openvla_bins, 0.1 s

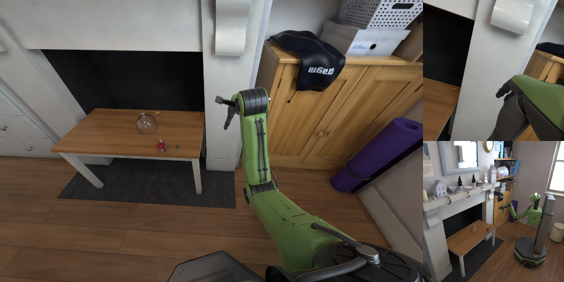R 71 -104 612, -24 46 86, 26 -82 51, 72, tips 15 -12 123, 15 105 123, 6 44 74, -10 40 66. Base. Head -14 45. Camera 621, 0 -71 -70

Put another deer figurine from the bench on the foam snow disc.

128 128 128 128 128 128 190 128 128 128 128 128 128 128 128 128 128 128 128 128 128 128 128 128
